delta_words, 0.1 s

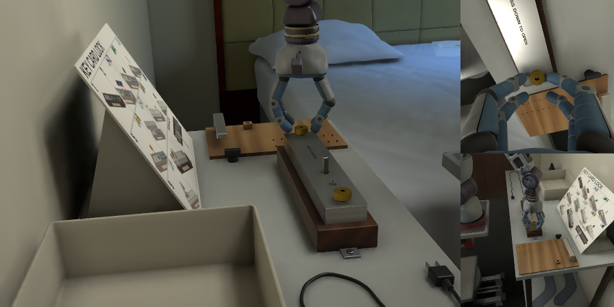R 116 322 988, 0 100 0, -98 -1 19, 31, tips 18 -24 146, 18 23 146, -18 23 146, -18 -23 147. Camera 1205, -2 36 93, 100 5 0

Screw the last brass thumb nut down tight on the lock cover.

R left 9 ccw 30 open 1t500499500i500500500m500500500r500501500
